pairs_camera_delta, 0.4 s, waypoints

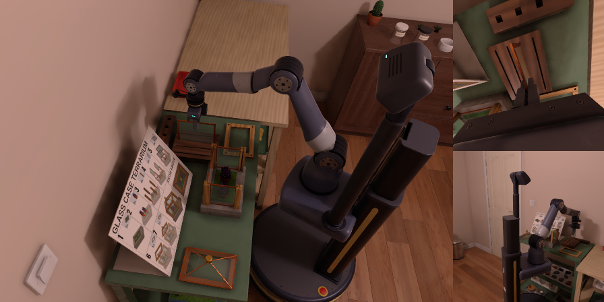R -125 -103 1404, -5 66 75, 10 -74 66, 3. Base. Camera 1143, 5 -64 -77

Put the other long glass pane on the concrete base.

position x=+20 y=-44 z=-82 rotation rx=+1.2 ry=-8.1 rz=-9.6 grip=-3 | base forward=+0 left=+0 turn_left=+0.0
